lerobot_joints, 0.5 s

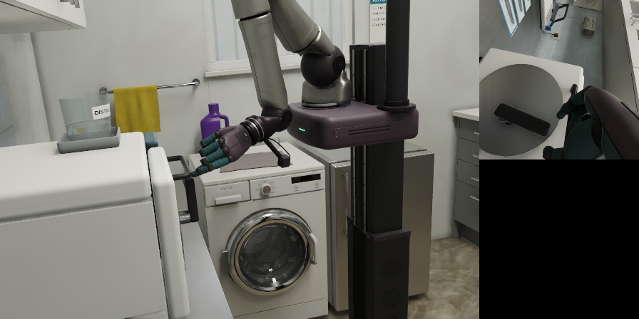R joints -26 47 4 144 4 -86 -68, 431 166 287, 87 -20 -45, 29 94 15, 29, tips 15 16 125, 15 77 126, 6 45 76, -10 40 66, -22 39 60. Torso joints 973. Camera 539 1111 564, -20 -94 -26, -97 23 -7
{"j1.pos": -26.4, "j2.pos": 46.5, "j3.pos": 3.6, "j4.pos": 144.5, "j5.pos": 4.2, "j6.pos": -85.7, "j7.pos": -67.9, "grip.pos": 31, "thumb_x.pos": 14.9, "thumb_y.pos": 16.4, "thumb_z.pos": 124.7, "index_x.pos": 15.0, "index_y.pos": 77.0, "index_z.pos": 125.6, "middle_x.pos": 5.9, "middle_y.pos": 44.7, "middle_z.pos": 76.4, "ring_x.pos": -10.2, "ring_y.pos": 40.4, "ring_z.pos": 65.6, "little_x.pos": -21.8, "little_y.pos": 38.7, "little_z.pos": 59.7, "t1.pos": 973.4}

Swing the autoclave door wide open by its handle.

{"j1.pos": -16.8, "j2.pos": 22.2, "j3.pos": 8.6, "j4.pos": 144.5, "j5.pos": 4.0, "j6.pos": -48.8, "j7.pos": -50.9, "grip.pos": 19, "thumb_x.pos": 15.4, "thumb_y.pos": 22.2, "thumb_z.pos": 123.7, "index_x.pos": 15.5, "index_y.pos": 71.1, "index_z.pos": 124.6, "middle_x.pos": 5.9, "middle_y.pos": 43.8, "middle_z.pos": 73.8, "ring_x.pos": -10.3, "ring_y.pos": 40.7, "ring_z.pos": 65.1, "little_x.pos": -21.5, "little_y.pos": 38.6, "little_z.pos": 59.7, "t1.pos": 973.3}
